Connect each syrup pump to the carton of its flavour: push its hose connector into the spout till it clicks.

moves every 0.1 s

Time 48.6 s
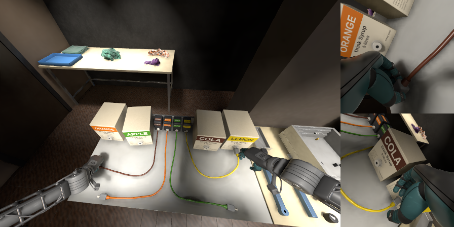C550 R593647293519598508459501591041t516519624i523575625m506575625r490540566e642572195 L389685302456589510478500402020t515471624i524436626m506436625r490459558e358593212

L523477500500504500500
L532468501500506500500r500499499
L539463501500508500500
L545462501499511499500
L547465500499513499500r500499499
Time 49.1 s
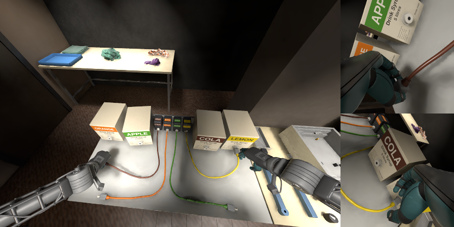C550 R593647293519598508459501591041t516519624i523575625m506575625r490540566e642572195 L407669302458589516465500406020t515471624i524436626m506436625r490458556e358591212

L548465501499514499500
L548466501499515499500
L549466501499515499500
L550470500499515499500
L552474501500515500500
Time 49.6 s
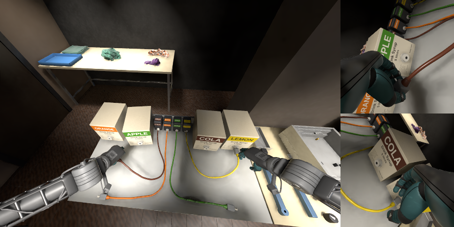C550 R593647293519598508459501591041t516519624i523575625m506575625r490540566e642572195 L432652303464590525442499418020t515471624i524436626m506436625r490457556e360595218

L555480501499516500500e515519528
L557486501499516499500
L558492501499516499500
L558499500499516499500
L559502500499516499500
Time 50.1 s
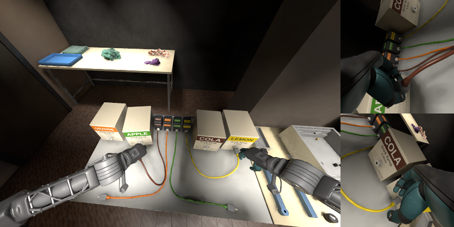C550 R593647293519598508459501591041t516519624i523575625m506575625r490540566e642572195 L461648303472590533422499438020t515471624i524437626m506436625r490457556e371606233

L558505501499516499500
L558505501500515498500e534518530
L558505501500515499500
L559505501500516499500
L559505501499516499500
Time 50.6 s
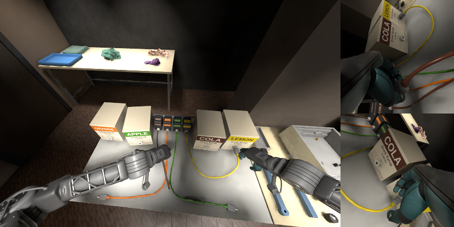C550 R593647293519598508459501591041t516519624i523575625m506575625r490540566e642572195 L490650304483591539408499461020t514471624i524437626m506436625r490457556e389615248

L558506501499516499500
L558505501499515499500
L558507501500515499500
L558509500500515499500
L556513500500514499500
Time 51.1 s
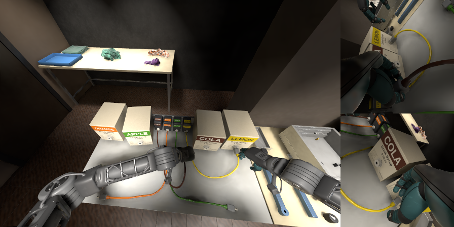C550 R593647293519598508459501591041t516519624i523575625m506575625r490540566e642572195 L520654304493591541401499487020t514471624i524437626m506436625r490457556e410619259

L556516501499513499500
L555519501499512498500e545500511
L554522501500511498500
L551524501500510499500
L549525500500510499500t505472489i497515494
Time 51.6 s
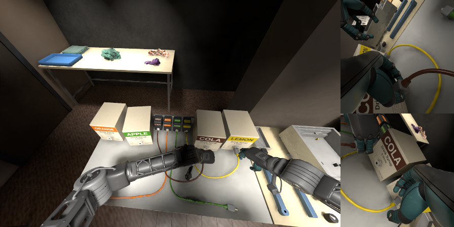C550 R593647293519598508459501591041t516519624i523575625m506575625r490540566e642572195 L547664305502592540400499507020t514471624i524437626m506436625r490457556e433620264

L543522500500509499500
L533517500500506499500e532497499
L520511500500503499500e520494502
hold
hold
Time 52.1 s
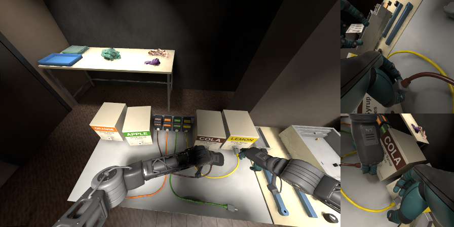C550 R593647293519598508459501591041t516519624i523575625m506575625r490540566e642572195 L559670305506591540401500514020t513472624i523437625m506436625r490457556e447618264

Lt507471490
L500500500
hold
hold
hold
hold
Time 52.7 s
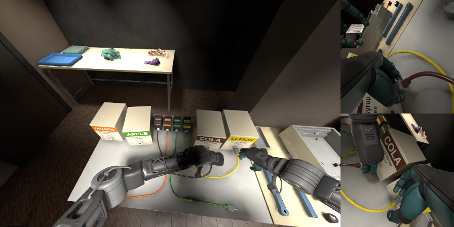C550 R593647293519598508459501591041t516519624i523575625m506575625r490540566e642572195 L559670305506591540401500515020t514472624i523437625m506436625r490457556e447618264

hold
hold
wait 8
L499504505499499500500t506471489m500512496
L497509511498498500500e503495503
L495513517498496500500e504491505
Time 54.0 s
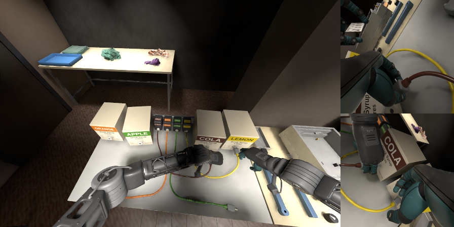C550 R593647293519598508459501591041t516519624i523575625m506575625r490540566e642572195 L559672307505592539401500514020t515472624i523437625m506436625r490457556e448618265

L494513521498496500500e505493504
L496510519499497500500e506497501
L499506516499498500500
L501502512
L501501510
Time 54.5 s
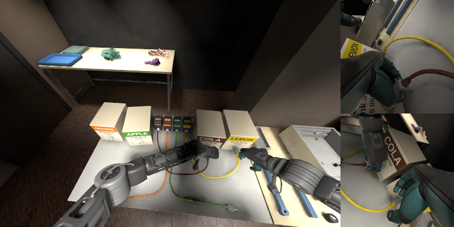C550 R593647293519598508459501591041t516519624i523575625m506575625r490540566e642572195 L557676315503593537400500509020t516472624i523437625m506436625r490457556e451615266

L501501509
L501500509e506493503
L501500507e504493503
hold
hold
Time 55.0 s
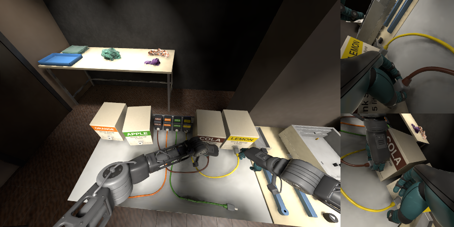C550 R593647293519598508459501591041t516519624i523575625m506575625r490540566e642572195 L558676318503593537400500509020t518472624i523436625m506437625r490457556e453613266

Lt502471489
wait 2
L499500507500500499500t502464484i497520493m499515493
L498500511500500498500t502462482i497521492m499516492
L497500515500502496500
L495499517500504495500e498498502
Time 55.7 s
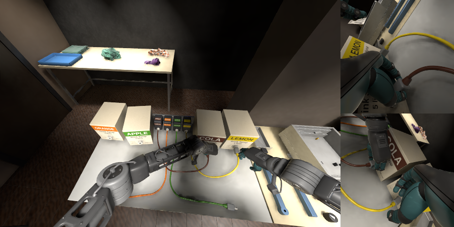C550 R592647293519598508459501591041t516519624i523575625m506575625r490540566e642572195 L558677320508593536401503512019t519471624i523436626m506437625r490457556e453613266

L494499519500504494500e497497502
L494498522501503493500i498521492m499518492e497499501
L495498521
L496498519502500498500
hold
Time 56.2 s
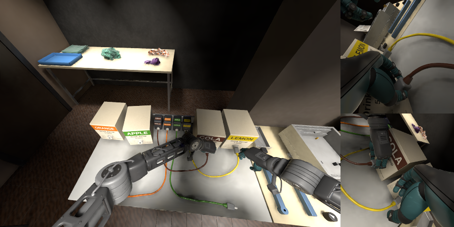C550 R593647293519598508459501591041t516519624i523575625m506575625r490540566e642572196 L557676322516593534402511517019t521470624i526436626m507436625r490457556e452613267

hold
L497499513
hold
L497499510
L498500505
L499501501
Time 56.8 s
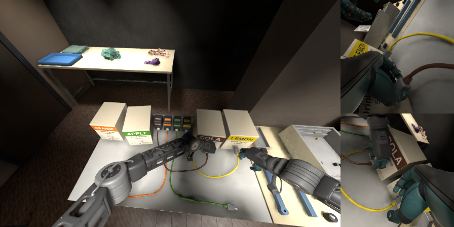C550 R593647293519598508459501591041t516519624i523575625m506575625r490540566e642572195 L557676322516592535402510517019t520470624i526436626m506436625r490457556e452613267

L499501497
L500501496
L500501496
hold
R500500499 Lt503463483
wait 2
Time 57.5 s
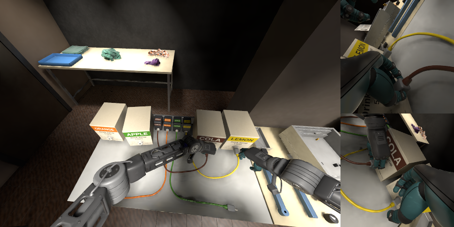C550 R593647293519598508459500591041t516519624i523575625m506575625r490540566e642572195 L557676321516592536402510516019t518471624i525436626m506436625r490457556e450614266

Lt502480494i497510497m500510496
L501500496t500499500i500500501m500501500
L501499496t500502500i501498500m500498500
L500499497t500503500i501496500m500496500
L500498498t500508499i500490499m500490499r500501503
L500496499t499510499i499490499r500501505
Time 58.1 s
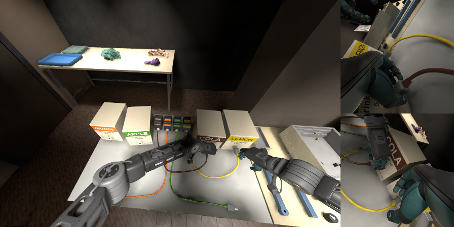C550 R593647293519598508459501591041t516519624i523575625m506575625r490540566e642572195 L557676320516592536402510516035t517478624i525428626m506428625r490458557e450614267

L499488495t498506500i499494500r500501506
L496480490500499500500m501499500r500501506
L484476484500495500500t499499500i499500500r500501505
L471477481500491501500
L457486480500486502500t500499500
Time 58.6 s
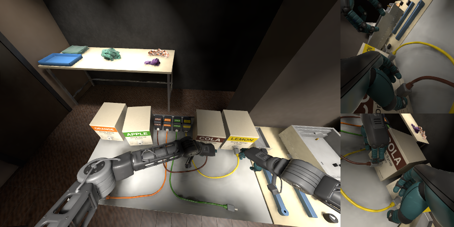C550 R593647293519598508459500591041t516519624i523575625m506575625r490540566e642572195 L549666314512592537401510508041t515482624i524425625m507425625r490459565e438611269

L450495481500483502500r500500501
L446501482499482502500
L446501483499482502500e452511483
L446502484500482502500e456510481
L447502484500481502500
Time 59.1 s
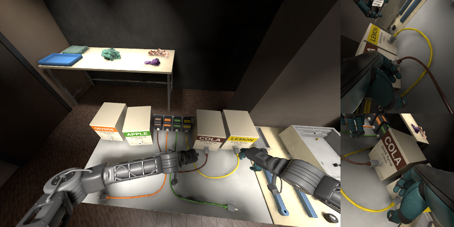C550 R593647293519598508459500591041t516519624i523575625m506575625r490540566e642572195 L522666305498592539403507477041t515481624i524425625m507425625r490459566e413616262

L446502483500481502500
L446501483500482502500
L446502484500482503500
L446502484499482503500
L447503484499482503500e467497475
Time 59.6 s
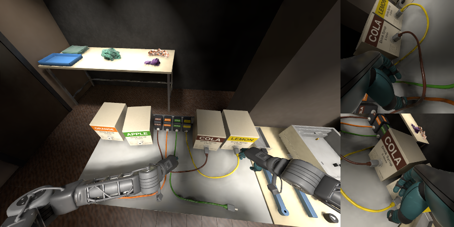C550 R593646293519598508459500591041t516519624i523575625m506575625r490540566e642572195 L494667297483592535415504448041t515481624i524425625m507425625r490459566e394620249

L446503484500482502500e467493474
L446503484500482502500e468492473
L446502483500482502500e470491472
L446502483500482503500e472489473
L446503484500481503500e473486473
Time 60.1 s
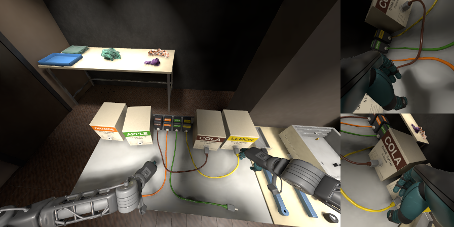C550 R593646293519598508459500591041t516519624i523575625m506575625r490540566e642572195 L466668288471591528435502424041t515481624i524425625m507425625r490459566e378615236

L446503485500481503500e474483473
L446503485500482502500
L446503484500482502500
L445503484499482502500
L446503484499482502500
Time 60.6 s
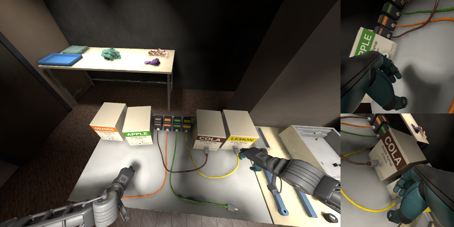C550 R593647293519598508459501591041t516519624i523575625m506575625r490540566e642572195 L439670280461591516462501407041t515481624i524425625m507425625r490459566e365605221

L446503485500482503500
L448503485500482503500
L451502486500484502500
L461502489500487501500
L472501492500491501500
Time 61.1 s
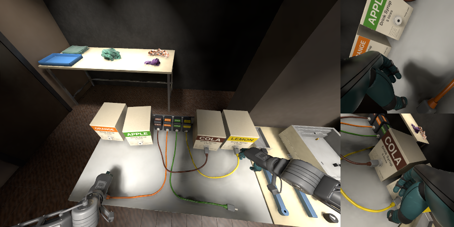C550 R592647293519598508459500591041t516519624i523575625m506575625r490540566e642572195 L415671273456590505488500401041t515481624i524425625m507425625r490459566e358591211

L486501496500495501500
hold
hold
hold
L501508493500499500500
L501516485
